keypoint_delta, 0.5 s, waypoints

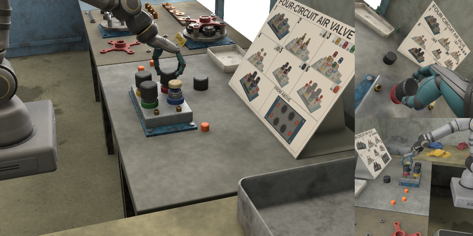R -35 463 1095, -1 100 2, 100 1 -8, 38, tips 12 13 104, 21 64 105, 5 64 105. Base. Camera 562, -1 49 87, 100 2 0

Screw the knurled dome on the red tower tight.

R498499503537501524473499465t504531491i497482496m500482494 B500500500
